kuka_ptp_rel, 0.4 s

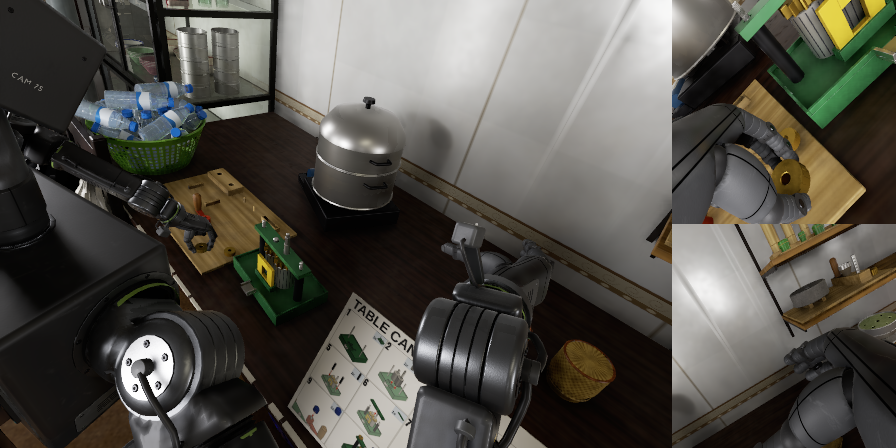R joints 136 124 -81 136 81 -67 92, 341 -441 496, 81 48 -33, 53 -84 10, 81, tips 13 -10 103, 18 89 104, 3 90 105, -11 90 102, -24 88 86. L joints 88 63 -121 121 34 -35 60, 454 199 69, 1 -2 -100, -88 47 -2, 23, tips 13 -21 104, 20 -56 105, 5 -57 105, -9 -34 48, -18 -35 43. Torso joints 684. Base. Camera -58 -408 752, 74 32 -59, 49 -86 14

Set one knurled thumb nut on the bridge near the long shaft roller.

R: PTP_REL {A1 -0.03, A2 0.08, A3 -0.10, A4 0.05, A5 -0.07, A6 0.10, A7 -0.01}
L: PTP_REL {A1 2.24, A2 -0.97, A3 6.87, A4 6.27, A5 -1.62, A6 -0.81, A7 9.56}
L: GRIP(8.3)
L: SET_ring({ring_x 0.2, ring_y -0.8, ring_z -0.9})
